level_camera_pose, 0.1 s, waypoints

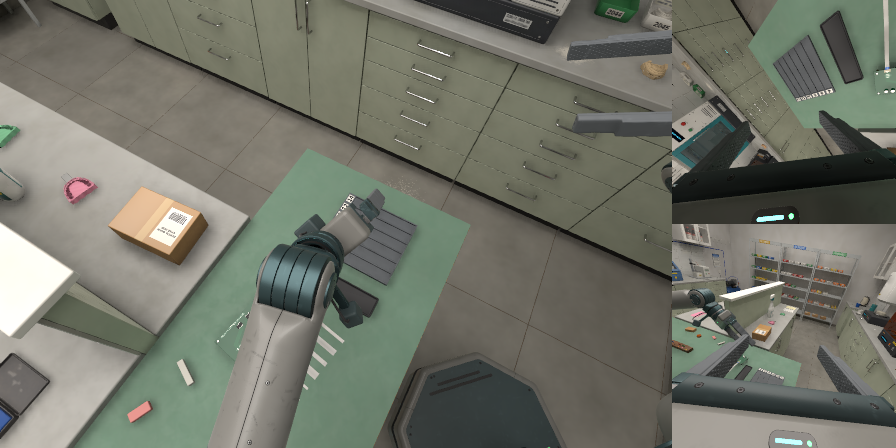R 335 325 388, -93 29 23, 23 -2 97, 128. L 35 553 301, 26 70 67, -70 61 -37, 128. Camera 816, 2 88 47, 100 -3 0
R584581347407529523523498597128 L509638325526570567430561463128

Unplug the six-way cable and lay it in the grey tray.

L510643325524575562413545480128
